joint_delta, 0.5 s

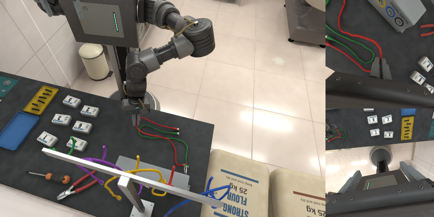R joints 160 10 -102 107 -62 66 -162, 314 -43 466, 0 0 -100, 0 -100 0, 110. L joints 110 36 -115 114 -65 -6 6, 547 245 123, 29 -4 -96, 32 -94 14, 5. Torso joints 733. Base. Camera 953 410 879, -55 -6 -83, -14 99 2

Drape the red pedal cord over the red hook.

L597598539549494444607495 B500500500
